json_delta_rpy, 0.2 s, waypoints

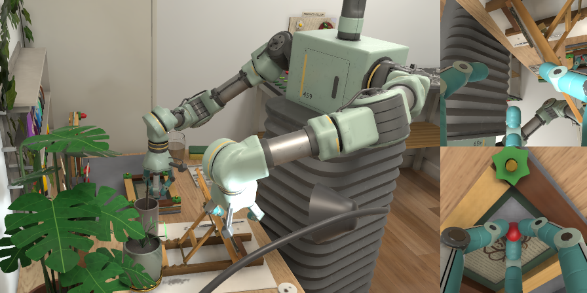R 475 -263 40, 0 0 -100, 100 -9 0, 13, tips 0 -14 147, 12 7 147, -13 7 147. L 506 156 235, -49 -45 -75, 87 -35 -36, 61, tips 0 39 147, 33 -19 146, -33 -19 146. Base. Camera 1058 807 763, -55 -72 -42, -81 58 6

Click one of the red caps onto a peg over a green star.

{"right": {"position": {"x": 0.1, "y": 0.1, "z": -0.3}, "rotation": {"roll": 0.1, "pitch": 0.0, "yaw": 0.0}, "grip": 0.14, "thumb": {"thumb_x": 0.0, "thumb_y": 24.9, "thumb_z": -15.9}, "index": {"index_x": -30.7, "index_y": -18.3, "index_z": -25.7}, "middle": {"middle_x": 31.0, "middle_y": -18.0, "middle_z": -26.0}}, "left": {"position": {"x": 0.2, "y": 0.5, "z": -0.2}, "rotation": {"roll": -0.3, "pitch": 0.0, "yaw": 0.1}, "thumb": {"thumb_x": 0.0, "thumb_y": 0.1, "thumb_z": -0.1}, "index": {"index_x": -0.1, "index_y": -0.1, "index_z": -0.1}, "middle": {"middle_x": -0.3, "middle_y": -0.6, "middle_z": -0.3}}, "base": {"forward": -0.2, "left": -0.1, "turn_left": 0.0}}
